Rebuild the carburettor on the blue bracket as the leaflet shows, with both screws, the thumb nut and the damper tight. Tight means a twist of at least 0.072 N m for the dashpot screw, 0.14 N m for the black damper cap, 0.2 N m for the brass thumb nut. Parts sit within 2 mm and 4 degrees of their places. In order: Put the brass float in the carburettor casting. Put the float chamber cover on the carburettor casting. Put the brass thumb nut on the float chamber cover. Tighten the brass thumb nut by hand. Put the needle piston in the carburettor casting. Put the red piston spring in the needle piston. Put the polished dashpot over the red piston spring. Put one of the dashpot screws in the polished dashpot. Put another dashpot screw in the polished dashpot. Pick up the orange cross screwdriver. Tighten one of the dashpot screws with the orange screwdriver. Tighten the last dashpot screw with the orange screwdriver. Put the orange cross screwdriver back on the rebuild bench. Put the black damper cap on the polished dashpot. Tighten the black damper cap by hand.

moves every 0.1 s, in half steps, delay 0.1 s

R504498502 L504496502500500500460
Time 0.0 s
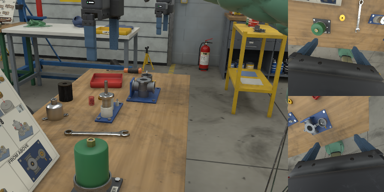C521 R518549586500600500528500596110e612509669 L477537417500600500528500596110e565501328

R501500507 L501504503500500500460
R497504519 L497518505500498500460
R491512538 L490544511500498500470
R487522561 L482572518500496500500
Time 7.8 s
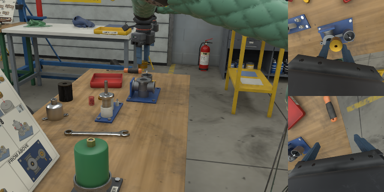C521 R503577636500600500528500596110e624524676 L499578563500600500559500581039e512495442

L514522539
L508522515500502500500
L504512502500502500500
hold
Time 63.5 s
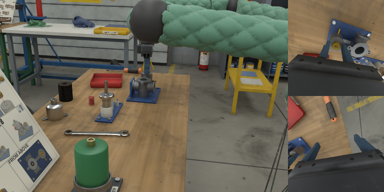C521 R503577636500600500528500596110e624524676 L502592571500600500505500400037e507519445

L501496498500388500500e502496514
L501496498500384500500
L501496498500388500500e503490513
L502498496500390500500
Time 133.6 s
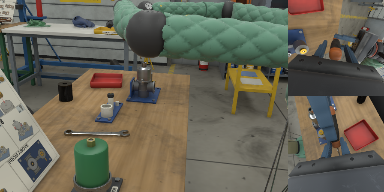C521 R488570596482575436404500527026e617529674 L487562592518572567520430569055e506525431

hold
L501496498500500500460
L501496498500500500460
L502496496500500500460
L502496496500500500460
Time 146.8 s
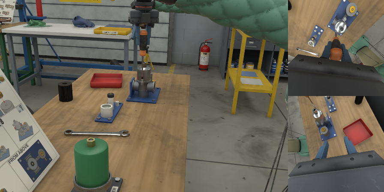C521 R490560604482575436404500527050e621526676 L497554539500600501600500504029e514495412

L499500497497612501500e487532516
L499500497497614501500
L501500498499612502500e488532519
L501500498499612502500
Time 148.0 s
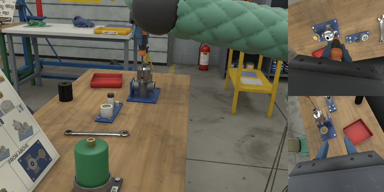C521 R490560604482575436404500527050e621526676 L497554539500600500427500432029e510510414

L504500497500558500500
L504500497500528500500
hold
hold
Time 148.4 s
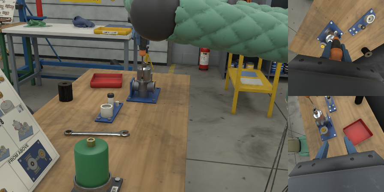C521 R490560604482575436404500527050e621526676 L497554539500600500408500462029e509511414

L503494499499500502500
L503488499499496502500
L501486498500474500500e500492513
L502490496500448500500e501490507
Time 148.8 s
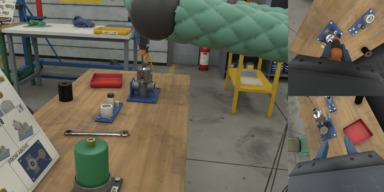C521 R490560604482575436404500527050e621526676 L497553540500600500409500459029e509511414

L502494496500420500500e501490507
L502496496501400503500
L500498496500392500500e502488505
L500498496500390500500
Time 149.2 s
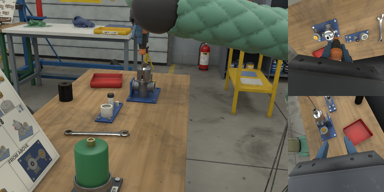C521 R490560604482575436404500527050e621526676 L497553539500600500449500414029e510507414

L500496496500386500500e503484508
L502496496500386500500
L503496495500388500500e503482506
L503496495500388500500
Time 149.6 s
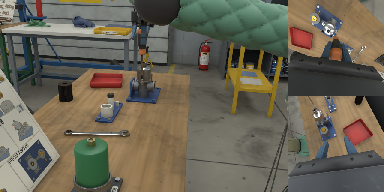C521 R490560604482575436404500527050e622526676 L496553539500600500536500407029e512502413

L505494496500386500500e504480509
L504496497500388500500
L504496497499388502500e505476512
L504498497500388500500
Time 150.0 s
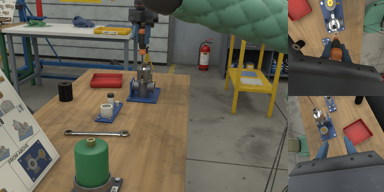C521 R490560604482575436404500527050e621526676 L497553539500600500593500463029e513496413

L504496497502386501500e505478512
L502496496500386500500
L502494496500388500500e506476514
L504496497500390500500
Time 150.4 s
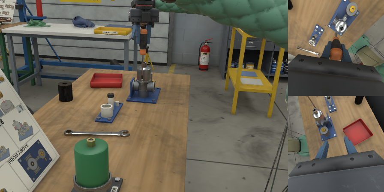C521 R490560604482575436404500527050e621526676 L497553539500600500590500543029e515489413

L504496497500388500500e508474515
L503498499502386501500
L503496499502386501500e509472518
L503496499500390500500
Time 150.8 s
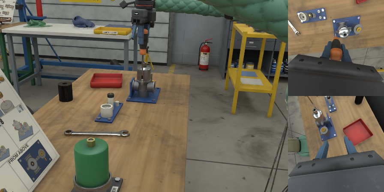C521 R490560604482575436404500527050e621526676 L497553539500600500530500596029e518482414

L503494499500388500500e510468523
L502498501500392500500
L501496498502408501500e509476522
L501500498502430501500
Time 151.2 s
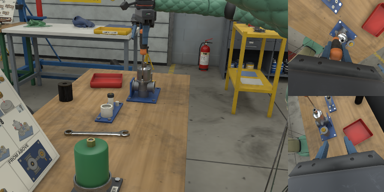C521 R490560604482575436404500527050e621526676 L497553539500600500456500590029e521474416

L502498496500462500500
L502498496500486500500
hold
hold
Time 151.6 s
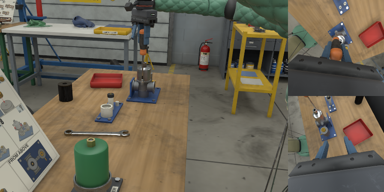C521 R490560604482575436404500527050e621526676 L497553539500600500441500581029e522473417

L503498499500508500500
L503502499500518500500
L504502497500530500500
L502500496500542500500e486524509
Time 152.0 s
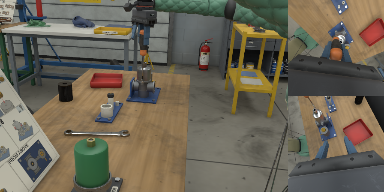C521 R490560604482575436404500527050e621526676 L498554539500600500451500587029e521475416

L502500496500552500500
L503500495500564500500
L503498495500586500500e480542503
L501500494499604497500
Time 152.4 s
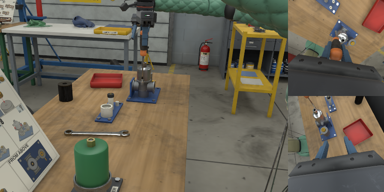C521 R490560604482575436404500527050e621526676 L498554539499600500498500600029e519479415

L501500494498612499500e479546505
L501500494498618499500
L501500494498616499500e480544508
L498500495498616499500
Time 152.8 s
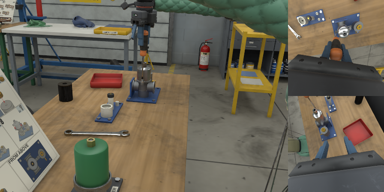C521 R490560604482575436404500527050e621526676 L498554539500600500573500569029e516488413

L498500495498616499500e484540510
L498500495498618499500
L500500496499618502500e486538511
L499500497499616502500
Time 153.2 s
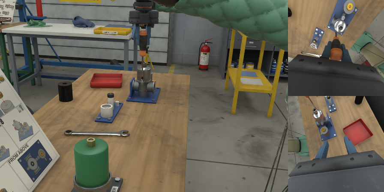C521 R490560604482575436404500527050e621526676 L497554538500600501600500491029e514495412

L499500497499616502500e487534516
L498500499499616502500
L500500500499616502500e488532519
L500500500499614502500
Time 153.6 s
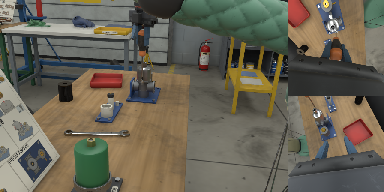C521 R490560604482575436404500527050e621526676 L497554539500600500560500420029e512501413

L500500500500612500500e490530515
L500500500500614500500
L503500499499618502500e490530515
L504500500499616502500
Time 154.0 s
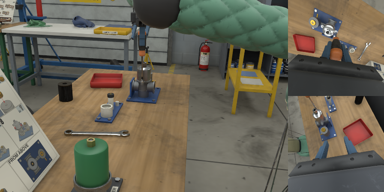C521 R490560604482575436404500527050e621526676 L496554539500600500481500402029e510506413

L504500500500616500500e492526516
L503500499500614500500
L503500499500598500500e494524512
L504500497500574500500
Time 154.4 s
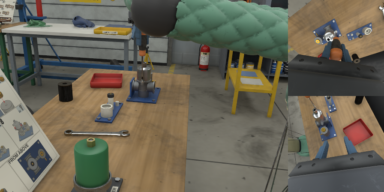C521 R490560604482575436404500527050e621526676 L497554540500600500417500445029e509510414

L504500497499544502500
hold
hold
L501494498500500500500
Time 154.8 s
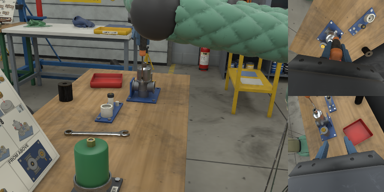C521 R490560604482575436404500527050e621526676 L497554540500600500408500462029e509511414

L501488498500496500500
L501486498499474502500
L504490497499448502500e501486512
L502494496500420500500e502486505
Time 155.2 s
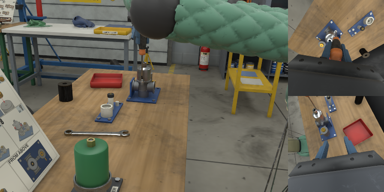C521 R490560604482575436404500527050e621526676 L497553540500600500416500446029e510509414

L500496496502400501500
L500498496500390500500e501490507
L500496496500390500500
L501496494500390500500e503482508
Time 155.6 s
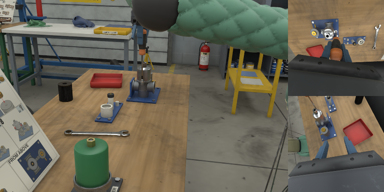C521 R490560604482575436404500527050e621526676 L496553539500600500477500403029e511505414

L503496495500388500500
L503496495500390500500e503484506
L503496495500386500500
L503496495500388500500e504482509
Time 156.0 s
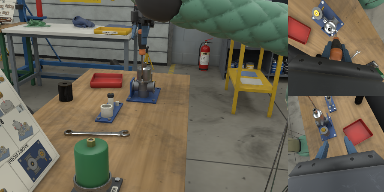C521 R490560604482575436404500527050e621526676 L496553538500600500556500417029e512500413

L505496496500390500500
L505496496500388500500e504478513
L505496496500386500500
L504494497499390502500e505476512
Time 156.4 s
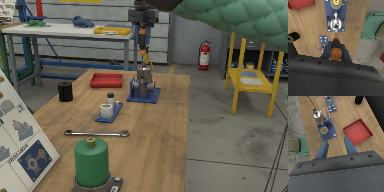C521 R490560604482575436404500527050e621527676 L497553538500600500597500475029e513496412

L505498498500390500500
L505496498502386501500e506476514
L504498497502388501500
L503494499500386500500e509472518
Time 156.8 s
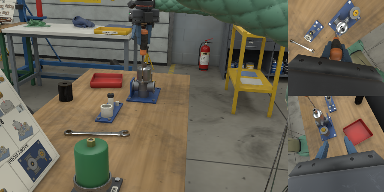C521 R490560604482575436404500527050e621526676 L498553538500600500580500561029e516487413

L503498499500388500500
L502494501500388500500e510470521
L502496501502388501500
L502496501502390501500e509472522
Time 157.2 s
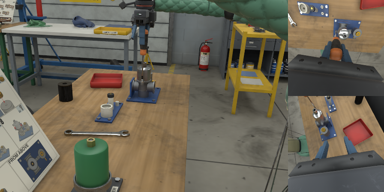C521 R490560604482575436404500527050e621526676 L498553539500600500510500600029e519480415

L503498499500392500500
L501496498500410500500e508476524
L501498498500430500500
L501498498502460501500
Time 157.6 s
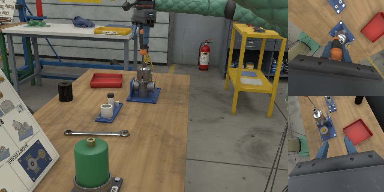C521 R490560604482575436404500527050e621526676 L498553539500600500451500587029e522474417

hold
L502496496500498500500
hold
hold
